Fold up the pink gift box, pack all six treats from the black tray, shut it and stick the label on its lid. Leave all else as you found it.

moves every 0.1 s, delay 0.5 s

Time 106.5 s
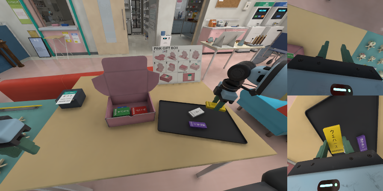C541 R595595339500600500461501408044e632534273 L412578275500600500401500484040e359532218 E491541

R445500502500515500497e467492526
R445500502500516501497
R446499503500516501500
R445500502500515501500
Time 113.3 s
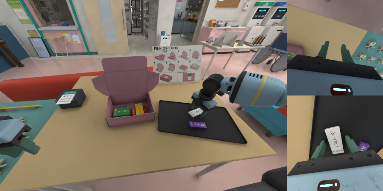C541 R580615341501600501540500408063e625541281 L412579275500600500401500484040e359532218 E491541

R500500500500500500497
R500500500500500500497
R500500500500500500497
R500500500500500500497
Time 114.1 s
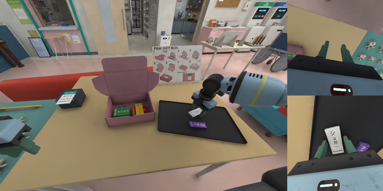C541 R580615341501600501540500408051e625541281 L412579275500600500401500484040e359532218 E491541

R500500500500500500497
R500500500500500500497
R500500500500500500497
R500500500500500500497
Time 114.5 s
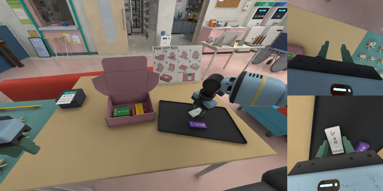C541 R580615341501600500540500408045e625541281 L412579275500600500401500484040e359532218 E491541

hold
R500500500500500500497
R500500500500500500497
R500500500500500500497
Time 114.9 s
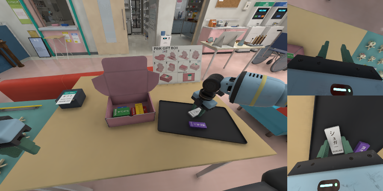C541 R580615341501600501540500408039e625541281 L412579275500600500401500484040e359532218 E491541

R500500500500500500497
R500500500500500500497
R500500500500500500497
R499497500500500500497
R493479500499501501497
R486461500499501501497e496484504
R475456500500502501500
R466461499500503500500
R459468500500503500500
R455476500499503500500
R450484499499503500500e472488520
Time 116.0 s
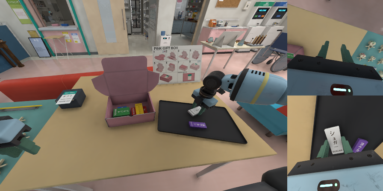C541 R577606341500600500539500408039e625538282 L412578275500600500401500484040e359532218 E491541

R448492499500503500500e467490522
R447497500500503501500e465493521
R447500500500503501500
R447500499500503500500
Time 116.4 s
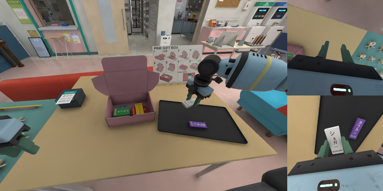C541 R560592341500600500535500406039e617532288 L412578275500600500401500484040e359532218 E491541

R447500499500503500497
R447500499500503501500e458497514
R447500500501503501500
R448499500501503500497
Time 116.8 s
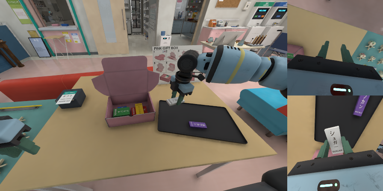C541 R534590340500600499530499405039e601529298 L412578275500600500401500484040e359532218 E491541

R448500499500503500497
R447500499500503501500
R447500499500503500500e448501501
R448500499500503500500e447500497
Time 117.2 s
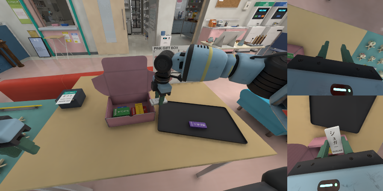C541 R514590340500600500526500403039e583529304 L412578275500600500401500484040e359532218 E491541

R448501499500503500500e446503493
R451507500501503500500
R456516500501503501500
R472533500
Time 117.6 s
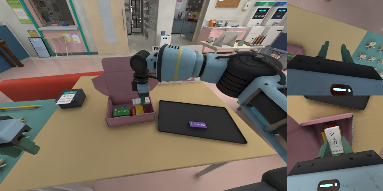C541 R491590340500600499522499402039e561530306 L412578275500600500401500484040e359532218 E491541

R489544501500500500497
R499537501500500500497
R501521500501500500514
R501508500
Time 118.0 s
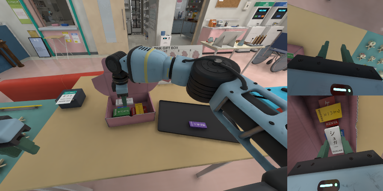C541 R470593339500600499517499401039e538534302 L412578275500600500401500484040e359532218 E491541

R500503500
hold
R500496500e500494500
R503478499e505484502
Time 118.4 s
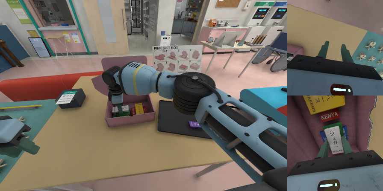C541 R467607339500600500517500401049e534542301 L412578275500600500401500484040e359532218 E491541

R508460499e512476504
R520458497500501500500e528474507
R533467494500503500500e541477510
R543481492499504500500e552482509
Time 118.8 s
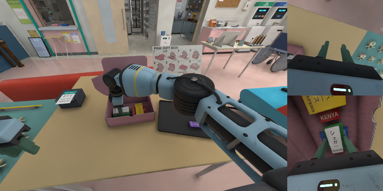C541 R467608339500600500517500401053e534542301 L412578275500600500401500484040e359532218 E491541

R548492491499504500500e555489507
R551499491499504500500e556494503
R551500491500504500500e554495500
R551502490500504500500e554497496
